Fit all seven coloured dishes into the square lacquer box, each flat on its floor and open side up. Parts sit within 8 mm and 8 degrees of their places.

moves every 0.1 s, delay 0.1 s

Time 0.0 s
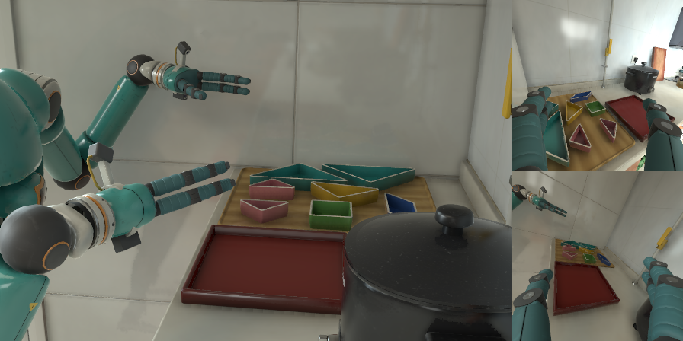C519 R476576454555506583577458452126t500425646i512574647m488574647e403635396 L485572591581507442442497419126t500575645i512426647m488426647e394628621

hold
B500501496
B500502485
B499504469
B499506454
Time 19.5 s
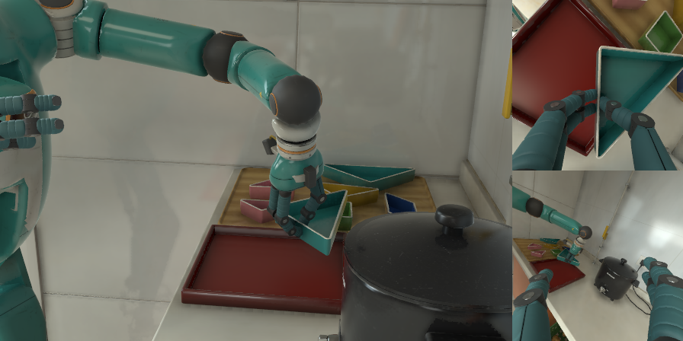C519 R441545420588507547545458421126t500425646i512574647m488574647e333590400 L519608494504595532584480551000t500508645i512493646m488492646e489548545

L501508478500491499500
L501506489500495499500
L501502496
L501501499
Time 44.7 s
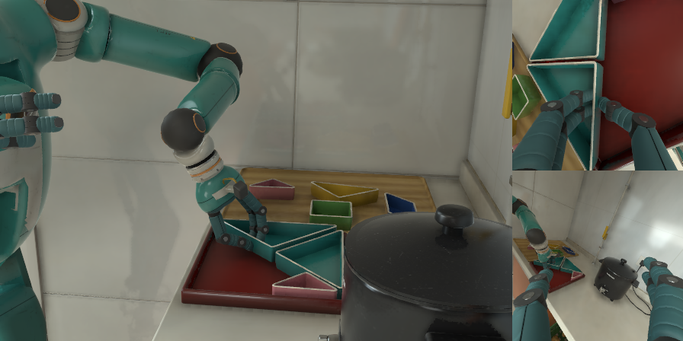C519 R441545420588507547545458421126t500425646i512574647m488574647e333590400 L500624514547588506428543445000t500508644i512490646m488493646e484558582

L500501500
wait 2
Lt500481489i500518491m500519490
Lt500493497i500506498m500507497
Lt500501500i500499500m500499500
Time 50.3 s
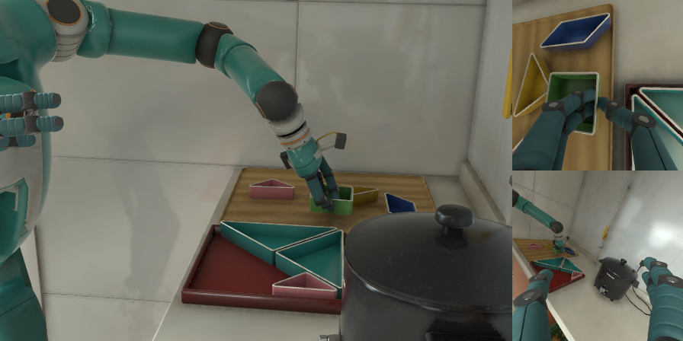C519 R441545420588506547545458421126t500425646i512574647m488574647e333590400 L536611539545588517485526404000t500508644i512492646m488493646e481547597

L477486466500513500500
L471496457500516500500
L470500455499518500500
L470502454499518500500
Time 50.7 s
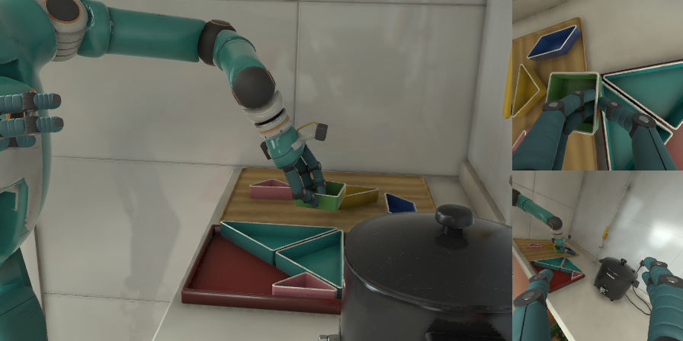C519 R441545420588507547545458421126t500425646i512574647m488574647e333590400 L525608522547588506464525410000t500508644i512492646m488493646e483548592

L469502454499518500500
L469501454500518500500
L470501455500517500500
L470502454499518500500
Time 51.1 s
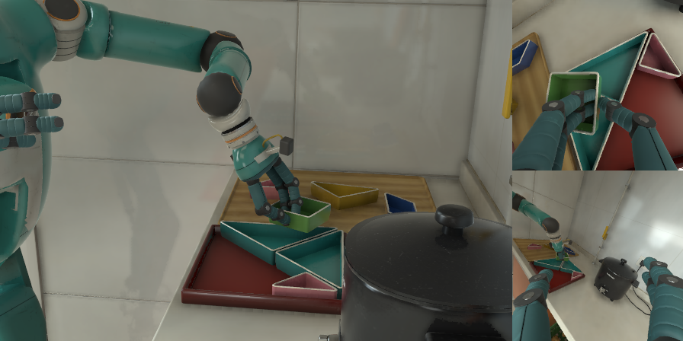C519 R441545420588507547545458421126t500425646i512574647m488574647e333590400 L511608503547588493442525422000t500508644i512492646m488493646e486553582

L470504455499518500500
L472507458499516500500
L476510463499514500500
L484509475500510500500
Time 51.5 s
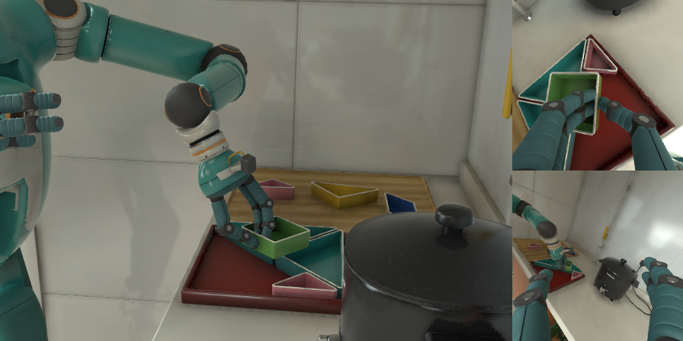C519 R441545420588507547545458421126t500425646i512574647m488574647e333590400 L499611485544588480425524438000t500508644i512492646m488493646e487558570

L491507486500506500500
L496504494
hold
L500500500
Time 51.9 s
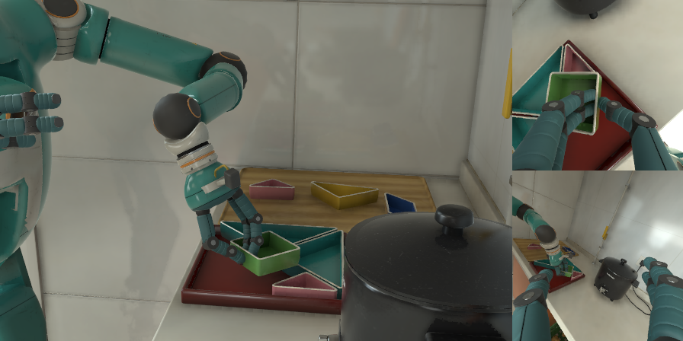C519 R441545420588507547545458421126t500425646i512574647m488574647e333590400 L496613481543588478422524442000t500508644i512492646m488493646e487560567

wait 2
L501503501501499499500
L502506502501497497500
L502510501501497497500
L502512501
L501514501
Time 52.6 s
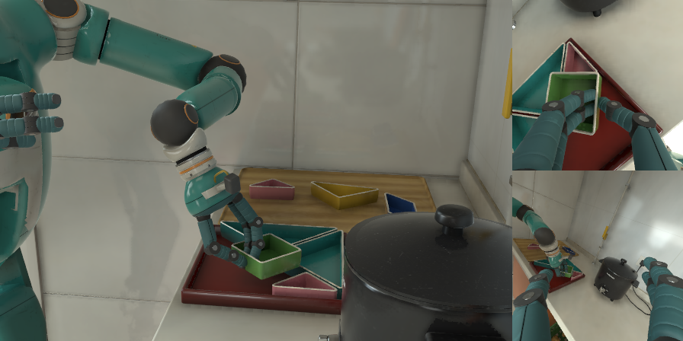C519 R441545420588507547545458421126t500425646i512574647m488574647e333590400 L497617481546587481425527440000t500508644i512492646m488493646e486562566

L501514501500500499500
L502513500
L504511501
L503508501
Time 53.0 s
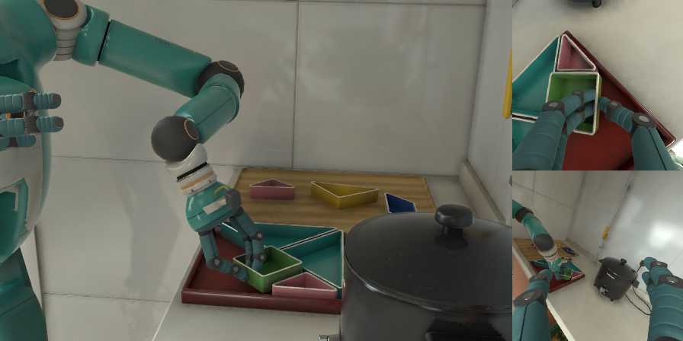C519 R441545420588507547545458421126t500425646i512574647m488574647e333590400 L498622482547586481425527440000t500508644i512492646m488493646e485565566

L501506500i500524487m500522488
L500504500
hold
hold
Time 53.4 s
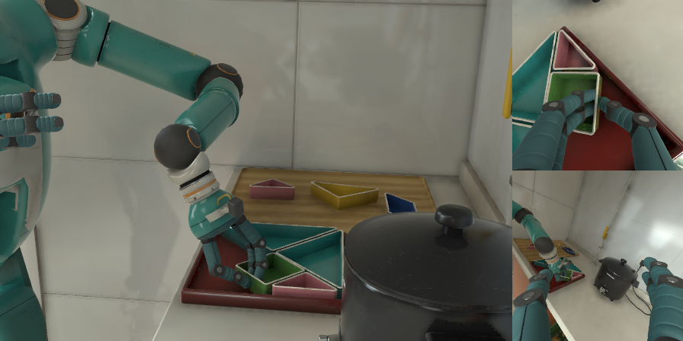C519 R441545420588507547545458421126t500425646i512574647m488574647e333590400 L499624482547586481425527440000t500508644i512492646m488493646e485565566

Lt500486494i500512495m500511495
L500501500t500500501i500501500m500501500
Lt500502500i500499500m500499500
Lt500502500i500497500m500498500
Lt500503499i500497499m500497499
Lt500508500i500492500m500490500
Lt500513500i500490500m500485500
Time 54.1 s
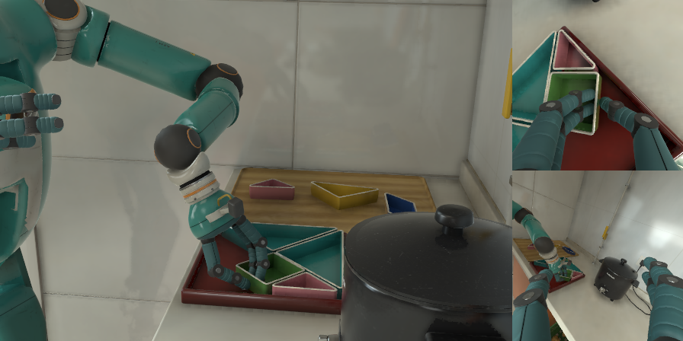C519 R441545420588507547545458421126t500425646i512574647m488574647e333590400 L499625482547586481425527440007t500513644i512487646m488489646e485565566

Lt500509501m500485501
Lt500505501m500493501
Lt500503501m500499500
L500494500t500503501m500502500
